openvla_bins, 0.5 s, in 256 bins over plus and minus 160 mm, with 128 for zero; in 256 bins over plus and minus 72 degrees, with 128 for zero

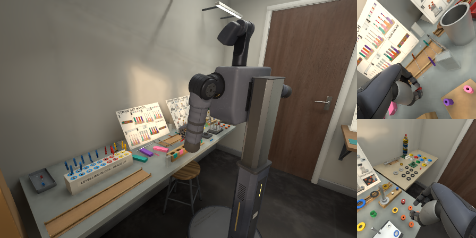R 457 -113 1531, -40 80 46, 41 -29 86, 5, tips 15 32 125, 15 61 125, 7 43 74, -10 40 66, -21 39 59. L 43 152 1286, -12 97 19, 75 21 -62, 0, tips 15 -37 124, 16 -58 126, 7 -43 71, -10 -40 64, -21 -40 57. Base. Camera 603, 1 -95 -32

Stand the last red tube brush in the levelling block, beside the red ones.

128 128 128 128 128 128 15 128 128 128 128 128 128 128 128 128 128 128 128 128 128 128 89 92 67 130 135 118 0 128 128 128 128 128 128 128 128 128 128 128 128 128 128 128 128 128 128
